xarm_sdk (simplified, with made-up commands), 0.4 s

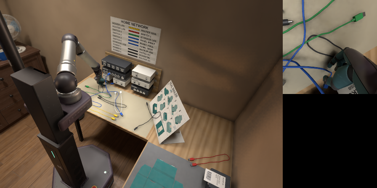R 596 149 31, 50 -55 -67, -19 68 -71, 13, tips 15 28 124, 16 67 126, 6 44 75, -10 40 66, -22 39 59. Base. Camera -411 -650 997, 71 29 -64, 45 -89 9
arm.set_servo_cartesian([595.7, 149.4, 30.7, -133.3, 13.9, -150.5])
arm.set_gripper_position(112)
arm.move_thumb(14.7, 27.7, 124.2)
arm.move_index(15.5, 66.8, 125.8)
arm.move_middle(6.4, 43.9, 74.5)
arm.move_ring(-10.0, 40.4, 65.8)
arm.move_little(-21.6, 39.2, 59.3)
base.move(0.0, 0.0, 0.0)

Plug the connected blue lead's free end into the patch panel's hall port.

arm.set_gripper_position(15)
arm.move_thumb(14.9, 34.9, 124.2)
arm.move_index(15.6, 58.0, 125.2)
arm.move_middle(6.4, 43.9, 74.6)
arm.move_ring(-10.1, 40.4, 65.9)
arm.move_little(-21.1, 39.2, 58.6)
